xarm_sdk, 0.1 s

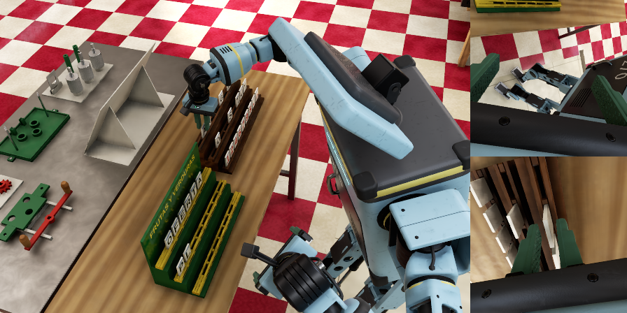R 422 -502 141, 0 0 -100, 89 -45 0, 20. L 320 211 413, 3 -70 -71, -74 -49 46, 110. Base. Camera 448 701 1253, -7 -68 -73, -99 16 -4
right.set_servo_cartesian([421.8, -502.2, 140.8, -179.9, -0.1, 63.3])
right.set_gripper_position(154)
left.set_servo_cartesian([320.4, 210.6, 413.5, 147.4, -32.1, -37.6])
left.set_gripper_position(850)
base.move(0.0, 0.0, 0.0)

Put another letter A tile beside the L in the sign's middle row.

right.set_servo_cartesian([421.8, -502.2, 138.8, -179.9, -0.1, 63.3])
right.set_gripper_position(0)
left.set_servo_cartesian([320.1, 210.7, 413.8, 147.4, -32.1, -37.6])
base.move(-0.1, -0.1, 0.0)
